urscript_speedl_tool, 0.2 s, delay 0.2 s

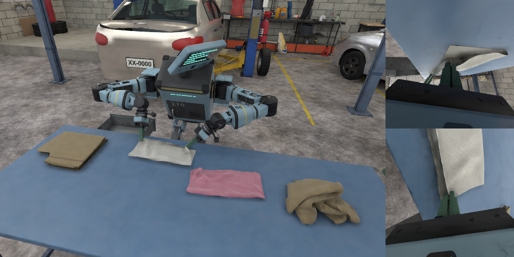R -280 748 1134, 5 81 -59, -22 -57 -80, 2. L -7 733 1053, -74 66 -16, -4 -27 -96, 2. Base. Camera 1588, 1 51 86, 100 -2 0

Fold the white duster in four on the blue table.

speedl(in_tool([0.002, 0.000, 0.000, 0.00, 0.00, 0.00]), a=5) # right
rq_move(227) # right
speedl(in_tool([0.001, 0.003, 0.002, 0.00, 0.00, 0.00]), a=5) # left
rq_move(227) # left
set_base([0.000, 0.000, 0.00])
